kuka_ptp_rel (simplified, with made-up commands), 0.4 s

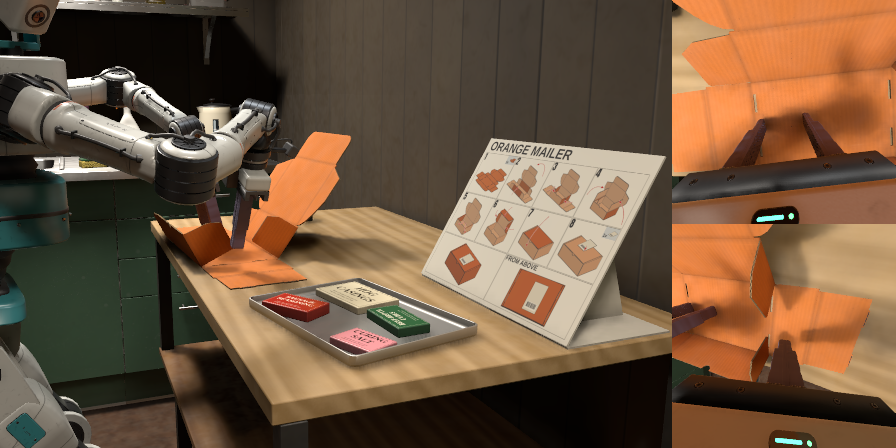R joints 61 55 -56 108 91 -92 57, 425 -205 881, -5 30 -95, -14 -95 -29, 0. L joints 99 18 -111 100 82 -68 80, 476 38 837, 22 -2 -97, -8 -100 0, 69. Torso joints 321. Base. Camera -114 -1413 1169, 53 83 -19, 84 -54 0

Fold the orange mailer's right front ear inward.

R: PTP_REL {A1 -1.15, A2 2.29, A3 2.22, A4 -2.11, A5 4.18, A6 1.28, A7 -0.22}
R: GRIP(11.0)
L: GRIP(68.9)
